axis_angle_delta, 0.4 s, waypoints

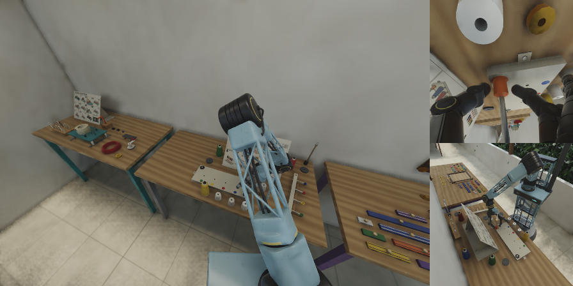R 621 9 28, 18 56 -81, -87 47 14, 38, tips 0 -32 176, 30 112 166, 0 29 178, -30 115 165. Base. Camera 25 206 828, 77 3 -64, 3 -100 0

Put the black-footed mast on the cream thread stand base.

position: -0.7 -2.4 3.7; rotation: -0.06 0.01 1.00 0.5; gripper: 3.7; thumb: 0.0 0.1 0.0; index: 0.0 1.2 -0.9; middle: 0.0 -0.1 0.0; ring: 0.0 1.0 -0.8
base: 0.0 0.0 0.0
